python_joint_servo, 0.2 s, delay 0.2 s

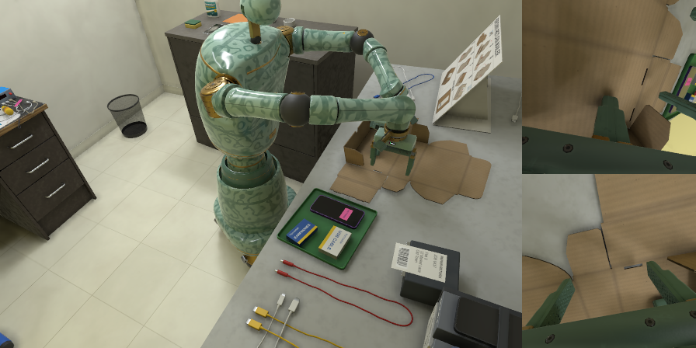R joints 117 14 -114 57 -97 95 104, 661 -139 48, 0 0 -100, -100 8 0, 100. L joints 107 16 -106 73 141 -54 50, 596 -44 16, -3 -63 -78, -9 -77 63, 0. Torso joints 191. Base. Camera 782 -1042 814, -42 62 -66, 87 48 -11
right.servo_j([2.047, 0.251, -1.992, 0.992, -1.692, 1.651, 1.815])
right.gripper.move(0.100)
left.servo_j([1.866, 0.284, -1.851, 1.283, 2.460, -0.949, 0.864])
left.gripper.move(0.000)
torso.move(0.191)
base.move(0.000, 0.000, 0.000)

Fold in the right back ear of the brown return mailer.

right.servo_j([2.108, 0.295, -1.987, 1.099, -1.671, 1.718, 1.834])
left.servo_j([1.856, 0.272, -1.862, 1.268, 2.453, -0.952, 0.864])
